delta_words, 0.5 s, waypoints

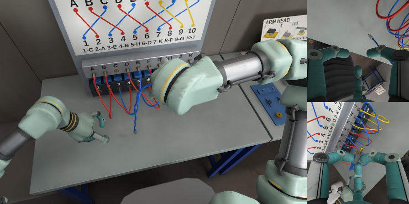R 49 428 367, -1 74 68, 17 67 -72, 13, tips 0 -17 133, 12 7 131, -11 7 132. L -170 666 311, 42 89 17, 9 -23 97, 42, tips 0 29 133, 25 -14 133, -25 -14 132. Base. Camera 1698, 3 82 57, 100 -3 0

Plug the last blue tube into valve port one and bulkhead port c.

R right 88 down 52 away 26 tipnear 7 tipright 1 close 13t500506496i500495499m501494498 L right 71 down 20 away 16 open 1t500499500i500500499m500500500 B500500500
